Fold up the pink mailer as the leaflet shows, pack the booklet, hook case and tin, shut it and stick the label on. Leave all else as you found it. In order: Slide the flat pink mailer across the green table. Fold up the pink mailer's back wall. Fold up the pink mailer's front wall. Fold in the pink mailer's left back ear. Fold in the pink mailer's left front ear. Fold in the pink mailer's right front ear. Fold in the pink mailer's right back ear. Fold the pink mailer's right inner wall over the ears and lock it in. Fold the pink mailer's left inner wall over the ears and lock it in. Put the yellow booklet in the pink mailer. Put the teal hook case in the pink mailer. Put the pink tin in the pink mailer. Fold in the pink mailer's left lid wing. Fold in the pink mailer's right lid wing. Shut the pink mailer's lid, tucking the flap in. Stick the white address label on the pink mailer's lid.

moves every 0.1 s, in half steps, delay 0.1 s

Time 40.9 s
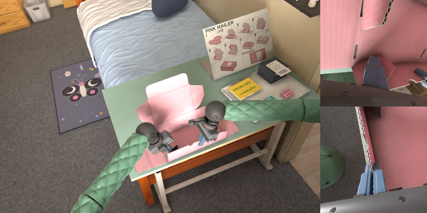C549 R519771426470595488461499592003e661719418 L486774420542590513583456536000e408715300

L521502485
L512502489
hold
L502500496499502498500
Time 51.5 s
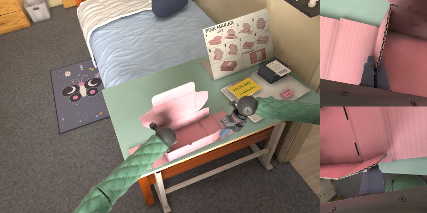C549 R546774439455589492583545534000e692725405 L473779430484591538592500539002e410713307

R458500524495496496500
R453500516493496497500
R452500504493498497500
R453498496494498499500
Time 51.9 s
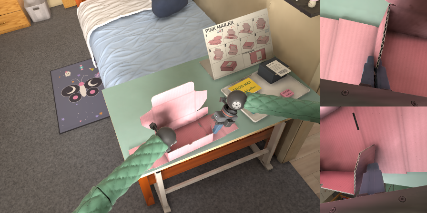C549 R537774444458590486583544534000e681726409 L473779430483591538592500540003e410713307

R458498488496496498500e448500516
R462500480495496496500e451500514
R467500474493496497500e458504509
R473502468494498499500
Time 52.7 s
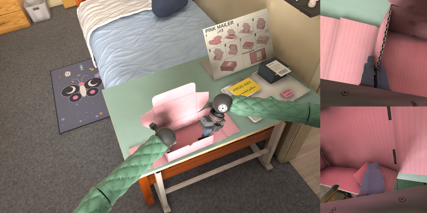C549 R524774435461590479583544535000e667728413 L473779430484591538592500538002e410713306

R500502486
hold
hold
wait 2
R507500517
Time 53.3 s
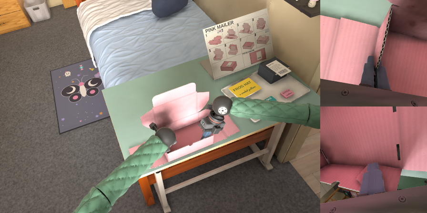C549 R524774432461590478583544535000e667728412 L473779430485591538592500538002e410713306

R511500536
R522500546504502502500
R533502541507504503500
R543502534509506503500
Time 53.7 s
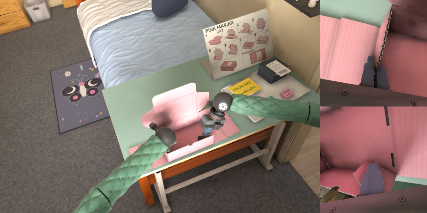C549 R526774438460589479583545535000e668728412 L473779430484591538592500538002e410713306

R545500527509504506500e539492493
R547498543499502513500
R545496566489498522500
R544496579483496529500
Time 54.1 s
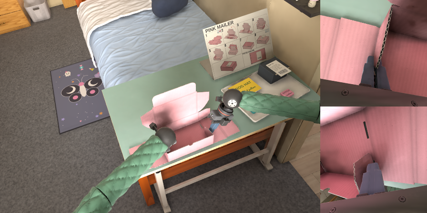C549 R535773447455588484581548534000e678726410 L473779430484591538592500538002e410713307

R546496585482496530500
R540496587482494530500
R527496586483496529500
R502500588489498522500
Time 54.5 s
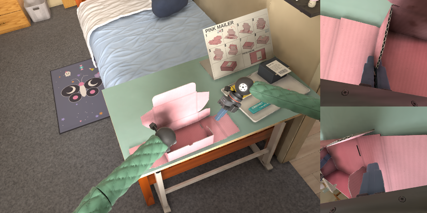C549 R544772465439574471568568529000e681731407 L473779430484591538592500538002e410713306

R472502583491498516500e408506525
R444504560494498509500e396498528
R430504536497498507500e398498524
R427506497499500503500
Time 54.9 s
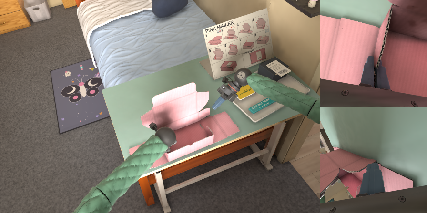C549 R540773482431562464557578524000e666733410 L473779430484591538592500538002e410713306

R433504473
R465504466
R500502468
R523500470502502499500
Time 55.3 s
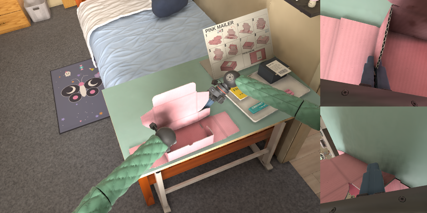C549 R527774479430561463556579524000e657735411 L473779430484591538592500538002e410713307

R528500466503504498500
R526502463508508494500
R517500461516512491500
R509500457519514489500e549486493
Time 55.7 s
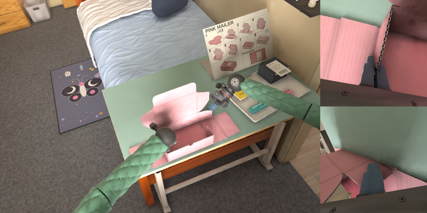C549 R531774474430563466558578524000e667736409 L473779430485591538592500538002e410713306

R503500452522516490500e545482495
R490500451524518489500
R480500453527518486500
R470500460530518484500
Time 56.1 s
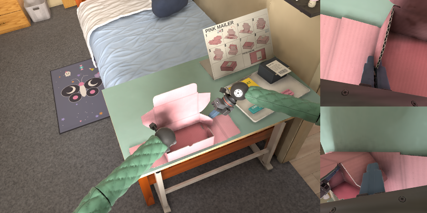C549 R532774463433573488569567528000e679732407 L473779430485591538593499537003e410713306

R463500464533516485500
R460502474535516483500
R458500485535514483500
R458500495532512483500
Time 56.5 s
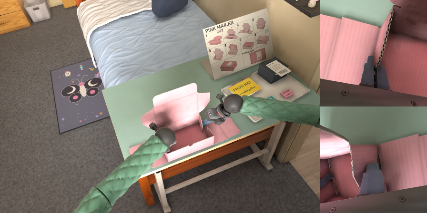C549 R526774457441580511578553533000e677730409 L473779430485591538593500538003e410713306

R461500500529510482500
R464498508522506482500
R467498513513502484500
R477500516505500489500
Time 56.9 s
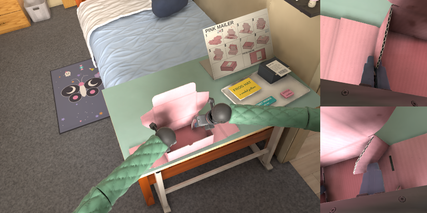C549 R516774456454582535587533536000e665730412 L473779430484591538592500539002e410713307

R484502511
R493500507
R498500501
hold
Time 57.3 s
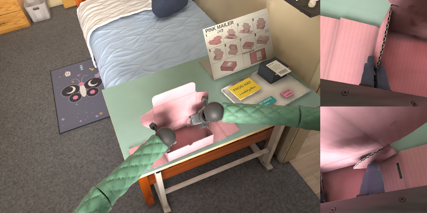C549 R512774459458583537589528537000e659729414 L473779430484591538592500539002e410713307

hold
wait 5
R515500487498500504500
R533500477494500509500e538502491
R547502480482496517500e560502485
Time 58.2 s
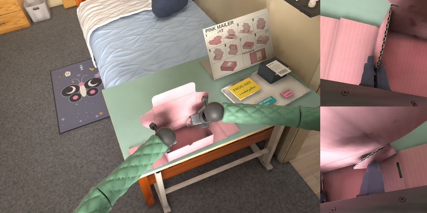C549 R513774458457583536588530537000e661729413 L473779430484591538592500539002e410713307

R555502489470490523500
R558502504461486524500
R559500515458484524500
R570498520470488523500
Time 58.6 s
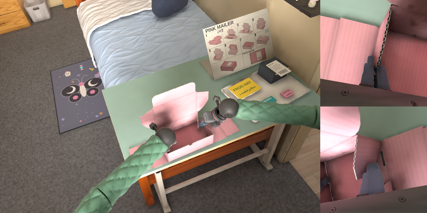C549 R524774456444581517581548534000e676729410 L473779430484591538592500539002e410713307

R582494521486496522500
R594492520492500520500
R597494521493500522500e577500464
R600496521493502522500
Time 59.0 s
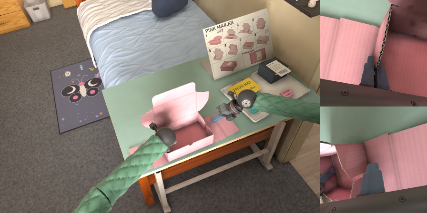C549 R541773461431573503570565529000e692730403 L473779430484591538592500539002e410713306

R596494519493502522500
R594494520492502520500
R588496519494500519500
R569496516496500515500
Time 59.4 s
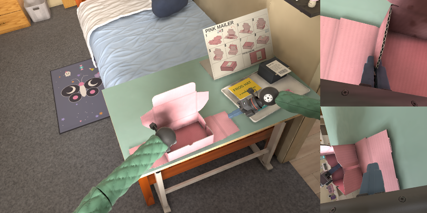C549 R562771465421561500559577524000e709730393 L473779430484591538592500539002e410713307

R550498509496500512500
R525498505 L499502498
hold
hold
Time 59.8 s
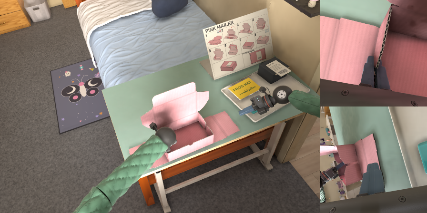C549 R573771468416554498552582522000e716731387 L473779430484591538592500539002e410713307

hold
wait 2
R498500497
hold
R498500497
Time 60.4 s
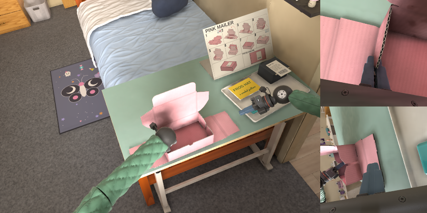C549 R573771468416554498552582522000e715731387 L473779430484591538592500539002e410713307

hold
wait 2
L499496498501500497500
L498490497503500493500
L498482497505500489500
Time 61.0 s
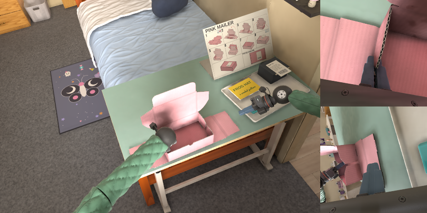C549 R573771468416554498552582522000e715731387 L473779430484591538592500539002e410713306

R494500495 L498476497507500485500
R468500485e479502515 L498478497505500487500
R439498474 L497484495505500489500
R425496469 L499492498
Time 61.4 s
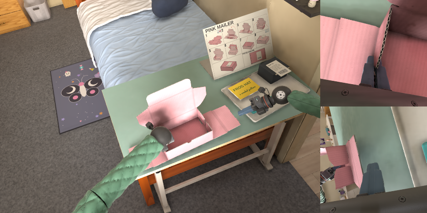C549 R570771467416554498552582522000e714731388 L473775430492591541592490538002e408712302

R425500469
R441506475 L502508499498500504500
R453510477500500500510 L502516499497500509500
R473500485500500500506 L504520499496500512500
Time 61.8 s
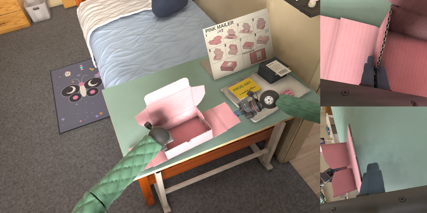C549 R555771461416554498552582522000e707734392 L473774430494591541592489538002e408712302

R483482490500500500517 L504520499496500512500
R487474492 L502518499495498511500e514500527
R484472491500500500533 L499514496497498509500e511496524
R478472489 L499506498497498507500e508496519
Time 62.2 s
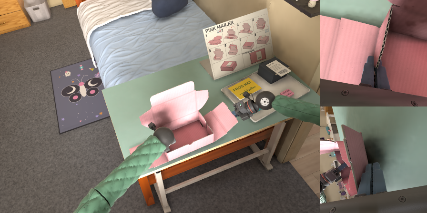C549 R551769459416554498553582522010e704734394 L473779430487591539592497538002e410713305

R471472486500500500518
R464478483e473494521 L499502498498500504500
R458480481
R447480476
